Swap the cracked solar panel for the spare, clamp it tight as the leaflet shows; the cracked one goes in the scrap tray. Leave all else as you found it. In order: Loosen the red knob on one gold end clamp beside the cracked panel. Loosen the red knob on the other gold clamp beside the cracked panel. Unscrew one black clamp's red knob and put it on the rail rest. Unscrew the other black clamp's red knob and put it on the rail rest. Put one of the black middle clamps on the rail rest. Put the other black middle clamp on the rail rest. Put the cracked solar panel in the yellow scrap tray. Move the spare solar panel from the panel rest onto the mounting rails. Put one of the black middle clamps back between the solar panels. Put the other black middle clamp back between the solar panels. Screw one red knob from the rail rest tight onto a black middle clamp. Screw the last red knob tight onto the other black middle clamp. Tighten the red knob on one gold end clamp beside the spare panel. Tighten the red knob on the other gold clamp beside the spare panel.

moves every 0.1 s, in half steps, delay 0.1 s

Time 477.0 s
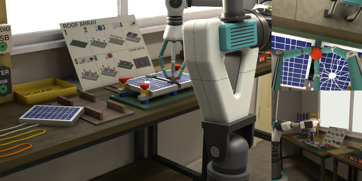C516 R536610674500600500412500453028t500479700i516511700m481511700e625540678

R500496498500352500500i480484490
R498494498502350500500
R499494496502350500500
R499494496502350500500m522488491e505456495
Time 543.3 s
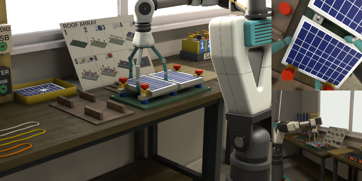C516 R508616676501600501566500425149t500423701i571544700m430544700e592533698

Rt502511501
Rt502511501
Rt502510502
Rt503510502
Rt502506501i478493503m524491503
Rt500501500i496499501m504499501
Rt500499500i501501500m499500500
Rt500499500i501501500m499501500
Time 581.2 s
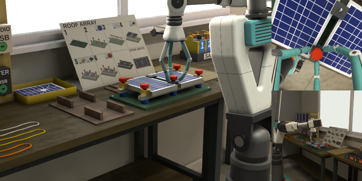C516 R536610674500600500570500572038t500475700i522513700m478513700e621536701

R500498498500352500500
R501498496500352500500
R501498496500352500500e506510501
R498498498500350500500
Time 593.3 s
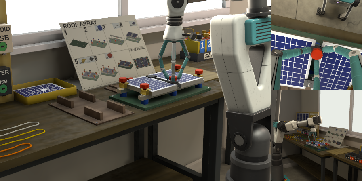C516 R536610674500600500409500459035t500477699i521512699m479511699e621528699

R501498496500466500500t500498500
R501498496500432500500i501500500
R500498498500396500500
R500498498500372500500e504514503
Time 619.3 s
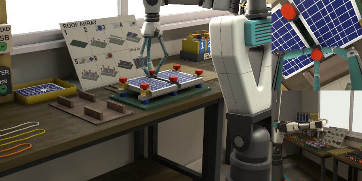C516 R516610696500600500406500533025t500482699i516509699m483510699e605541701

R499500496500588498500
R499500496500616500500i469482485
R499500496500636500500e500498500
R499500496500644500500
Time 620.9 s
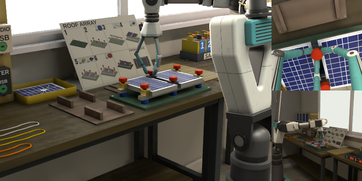C516 R516610696500600500598500478024t500482699i516509698m484510698e605537701

R499500496502648500500
R498500498502648500500e504490499
R498500498502648500500
R498500498500648500500
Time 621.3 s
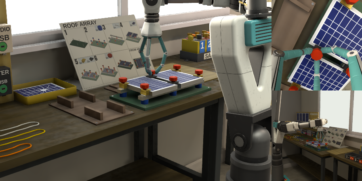C516 R516610696500600500559500419024t500482699i516509698m484510698e605536701

R498500498500648500500
R498500498500648500500
R498500498502648500500e504490499
R498500498502648500500m527479486
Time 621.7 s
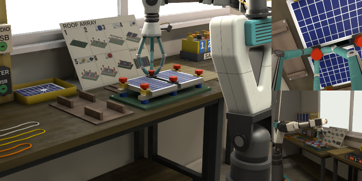C516 R516610696500600500472500404024t500482699i516508698m484510698e605535700

R498500498502648500500
R498500498500646500500t500519494i476487491m521484491
R500500498500626500500t500507498i492495498m507495498
R500500498500600500500t500499500i501500500m500501500e504492499
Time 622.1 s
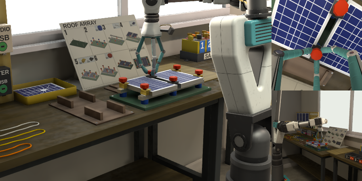C516 R516610696500600500412500453025t500481699i517508699m484509698e605533700

R500500498500564500500i501501500m499501500
Rt500499500i501501500m499501500
Rt500499500i501502500m498500500
Rt500498500i502502500m498500500
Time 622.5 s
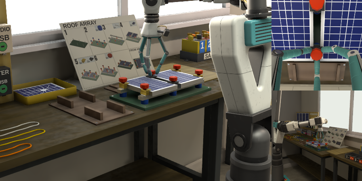C516 R516610696500600500402500479030t500479699i519509699m482512699e605532700

Rt500498500m498500500
hold
R500498498500488500500t500498500i501501500m499501500
R500498498500466500500m499501500
R500498498500432500500i501501501m498501501
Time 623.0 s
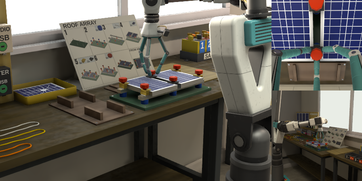C516 R516610696500600500403500477035t500476699i521511699m480512699e605532700

R499496496500396500500
R501496496500370500500i501501500
R501498496500358500500
R500498498500354500500e502510502
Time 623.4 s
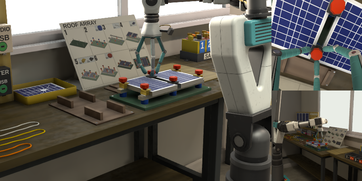C516 R516610696500600500430500429037t500475699i522512699m478513700e605534700

R500498498500352500500
R498496498500350500500
R499496496500350500500
R501496496500350500500
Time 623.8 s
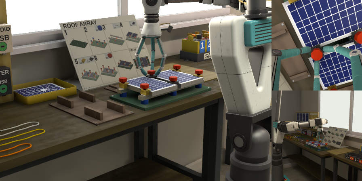C516 R516610696500600500494500400038t500475699i522513699m478513700e605535700

R501498496500352500500e500512502
R500498498500352500500
R500498498500352500500
R500496498500350500500e506506501
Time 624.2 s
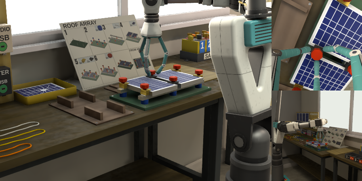C516 R516610696501600500570500428038t500475699i522513699m478513700e605536701

R500496498500350502500
R501496496500350500500
R499498496500350500500
R499498496500352500500
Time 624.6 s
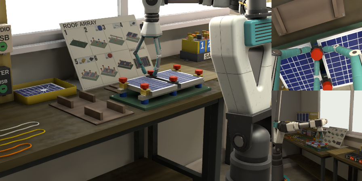C516 R516610696500600500599500513038t500475699i522513699m478513700e605538701

R498498498500352500500e500510502
R500496498500352500500
R500496498500350500500
R501496496500350500500
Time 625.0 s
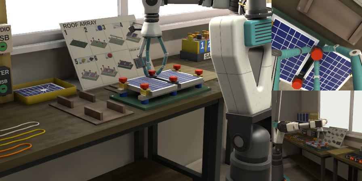C516 R516610696500600500566500576038t500475699i522513699m478513700e605539701

R501496496500350500500e502506500
R501498496500350500500
R500498498500350500500
R500498498500352500500
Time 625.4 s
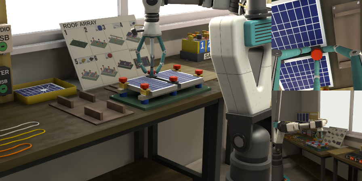C516 R516610696500600500488500599038t500475699i522513699m478513700e605540701

R500498498500352500500
R499496496500364500500t500504500i496498500m504497500e500502500
R499496496500384498500
R499496496500430498500m504497500
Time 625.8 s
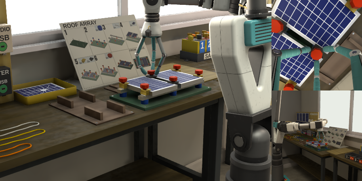C516 R516610696500600500415500552033t500477699i520512699m480511700e605541701

R498498498500488500500t500504500i496498500m505498500
R500498498500548500500t500499501m505498500
R500498498500598500500t500499500i496498500m501500499
R501498496500628500500t500506498i494496498m507495497
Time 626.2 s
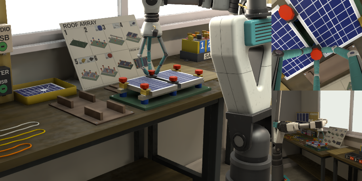C516 R516610696500600500409500541028t500479700i518510699m483510700e605541701

R501498496500642500500t500517495i481490493m519487492
R501498496500648500500t500525491i471484486m531480486e500496500
R499496496502650500500t500526490i468483484m533479484
R499496496502650500500t500524491
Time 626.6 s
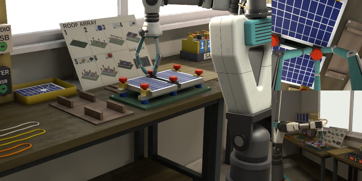C516 R516610696500600500460500592025t500481699i516509699m484511699e605541701

R498496498502650500500m532480484
R498496498500650500500i468482485m533481484e504490499
R498496498500650500500
R498496498500650500500
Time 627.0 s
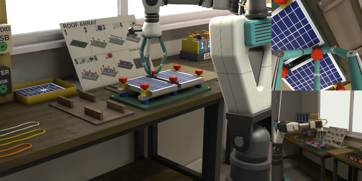C516 R516610696500600500541500591024t500482698i516509699m484510699e605540701

R498496498502650500500
R498496498502650500500i469483486
R498496498502650500500
R500496498502650500500e502494500
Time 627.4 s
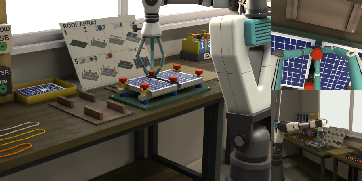C516 R516610696500600500595500531024t500482698i516509699m485511699e604538701

R500496498502650500500
R500496498500650500500
R500496498500650500500e504490499
R500496498500650500500i468484485m533481485
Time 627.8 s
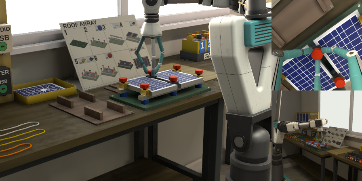C516 R516610696500600500587500451024t500482698i517509699m485511699e605537701

R501496496502650500500
R501496496502650500500
R501496496502650500500
R501496496500650500500e502490498
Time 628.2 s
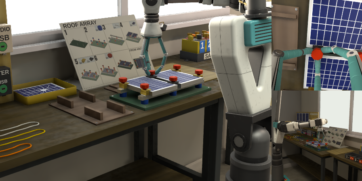C516 R516610696500600500522500402024t500482698i517509699m486511699e605535700

R501496496500650500500
R501496496500650500500t500523492i466485485m532482485
R501496496500650500500
R501496496500638500500t500512497i482492494m517490494
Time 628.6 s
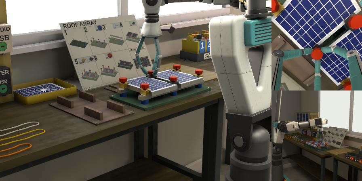C516 R516610697500600500434500424024t500482698i517509699m486511699e605533700

R499496496500616500500t500500499i500499500m500500501
R499496496500582500500t500499500i501500500m499500500e500490498
R499496496500548500500t500499500i501501500m499501500
Rt500499500i501502500m499501499
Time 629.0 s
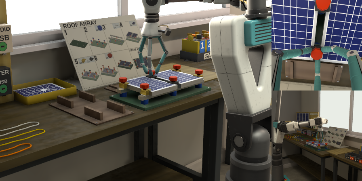C516 R516610697500600500404500473028t500479699i519508699m484512700e605532700

Rt500499500i502502500m498501500
Rt500498500
Rt500499499
R500498498500496500500
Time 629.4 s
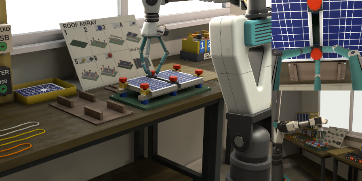C516 R516610696500600500402500482033t500476699i521511700m482513699e605531700

R500498498500476500500t500501500i501501500m497500500
R500498498500450500500t500499501
R500498498500412500500i501502500m497500500
R501498496500382500500
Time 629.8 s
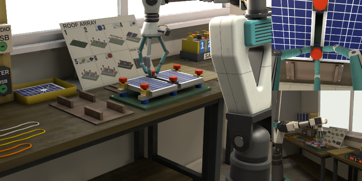C516 R516610696500600500408500461036t500476699i522512700m479513700e605532700

R501498496500362500500
R500498498502354500500t500499501
R500498498502352500500m499499500e500510502
R500498498500350500500
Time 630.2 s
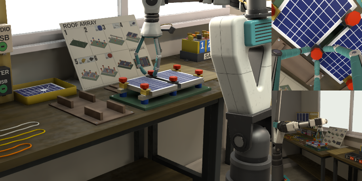C516 R516610696500600500453500412038t500475700i522513700m479513700e605534700

R501496496500350500500
R499496496500350500500
R500498498500350500500
R500498498500350500500e498510502
